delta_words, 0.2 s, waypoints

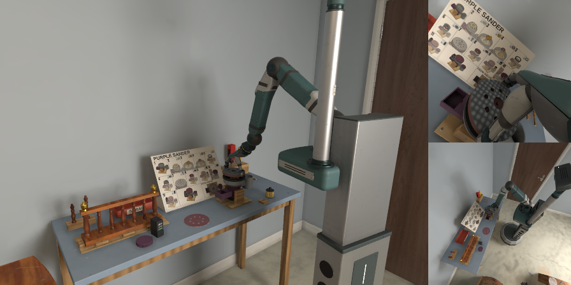R 107 508 1432, -8 100 -3, -59 -2 81, 96, tips 15 -21 119, 21 111 121, 4 111 123. Base. Camera 684, 0 23 97, 100 0 0

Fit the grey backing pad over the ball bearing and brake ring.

R right 1 down 6 near 1 tipaway 0t499505501i500493502m500496501
